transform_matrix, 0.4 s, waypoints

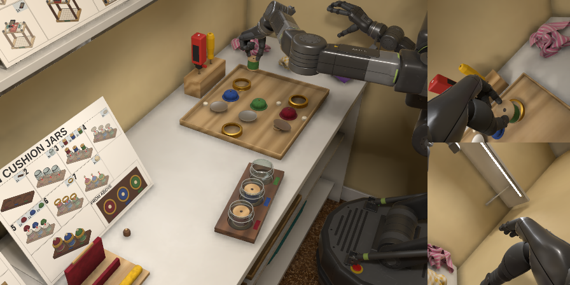R 412 -322 182, 89 -22 -41, 44 9 90, 96, tips 15 -12 123, 21 106 124, 4 106 125, -13 107 122, -28 104 102. L 623 -9 142, 1 0 -100, -96 28 -1, 14, tips 15 -26 125, 15 -65 125, 7 -44 68, -10 -41 61, -22 -40 55. Base. Camera 44 1491 1025, 34 -70 -63, -90 -44 0
right matrix: 0.161 0.435 0.886 0.412 0.971 0.091 -0.221 -0.322 -0.176 0.896 -0.408 0.182; gripper: 0.096; thumb: 0.015 -0.012 0.123; index: 0.021 0.106 0.124; middle: 0.004 0.106 0.125; ring: -0.013 0.107 0.122; little: -0.028 0.104 0.102
left matrix: -0.284 -0.959 0.005 0.623 -0.959 0.284 -0.003 -0.009 0.002 -0.006 -1.000 0.142; gripper: 0.014; thumb: 0.015 -0.026 0.125; index: 0.015 -0.065 0.125; middle: 0.007 -0.044 0.068; ring: -0.010 -0.041 0.061; little: -0.022 -0.040 0.055
base: 0.000 0.000 0.000

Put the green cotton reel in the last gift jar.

right matrix: 0.162 0.436 0.885 0.412 0.971 0.090 -0.222 -0.322 -0.177 0.895 -0.409 0.182
left matrix: -0.250 -0.968 -0.006 0.557 -0.968 0.250 -0.001 0.127 0.002 0.006 -1.000 0.142; gripper: 0.000; thumb: 0.015 -0.031 0.124; index: 0.016 -0.060 0.124; middle: 0.007 -0.044 0.069; ring: -0.010 -0.040 0.061
